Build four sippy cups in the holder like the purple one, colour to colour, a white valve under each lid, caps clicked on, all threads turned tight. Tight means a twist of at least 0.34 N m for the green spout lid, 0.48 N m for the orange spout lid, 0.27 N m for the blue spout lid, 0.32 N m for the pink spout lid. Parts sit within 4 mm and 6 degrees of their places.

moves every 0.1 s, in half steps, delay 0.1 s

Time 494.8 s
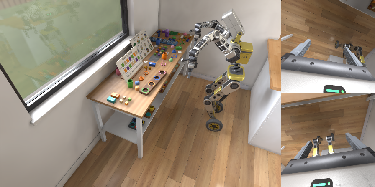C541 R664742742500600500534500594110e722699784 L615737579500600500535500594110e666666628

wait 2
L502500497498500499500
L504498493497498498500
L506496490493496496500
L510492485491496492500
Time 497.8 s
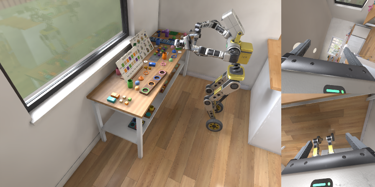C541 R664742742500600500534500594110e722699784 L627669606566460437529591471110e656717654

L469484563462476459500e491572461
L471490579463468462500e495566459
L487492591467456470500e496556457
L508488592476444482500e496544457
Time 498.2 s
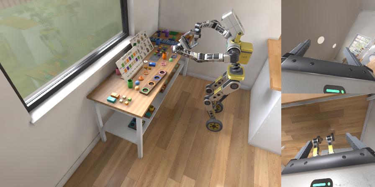C541 R664742742500600500534500594110e722699784 L621665624560425473564566459110e655735643

L528484591482434498500e494528458
L538476590484430511500e491514451
L535468594476430516500e487506442
L522466597465436511500e487504430
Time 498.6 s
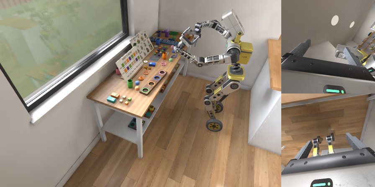C541 R664742742500600500534500594110e722699784 L628660645566427517575564486110e653739633

L503474599457440504500e488502419
L487490603453442499500e492498412
L473514602454440497500e497496408
L464542598455440500500e503494409
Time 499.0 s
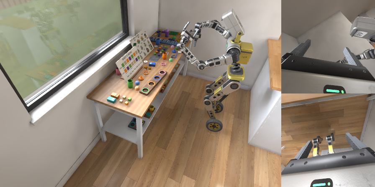C541 R664742742500600500534500594110e722699784 L627658665551439561578563497110e651739619

L453570589457440504500e507492410
L446594574457438508500e513490409
L441614555458440511500e520488409
L441630533460442515500e525482409
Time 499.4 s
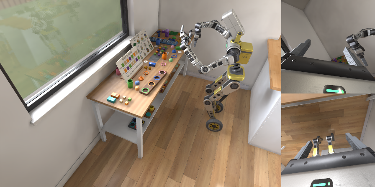C541 R664742742500600500534500594110e722699784 L616676684517467593573568511110e652738600

L441644510460444518500e531482411
L445652486462448519500e535478415
L453652466464452520500e538474422
L461624454473456521500e538474432
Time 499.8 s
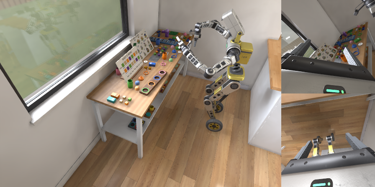C541 R664742742500600500534500594110e722699784 L602713683475498597554583516110e661733577

L468562461492460521500e525476457
L468490480512462519500e509482482
L464438494525464516500e492486505
L461416494530462512500e482482517
